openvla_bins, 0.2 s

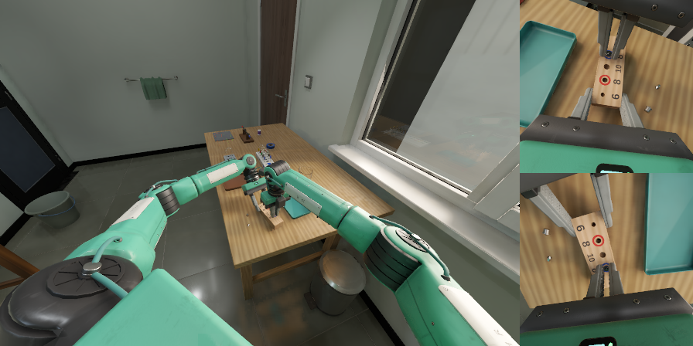R 60 167 715, 0 81 58, 89 -27 37, 9. L 14 149 779, 36 93 -2, -85 32 -42, 45. Camera 598, 0 -81 -59

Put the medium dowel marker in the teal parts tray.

128 124 125 128 128 128 14 128 128 128 128 128 128 80
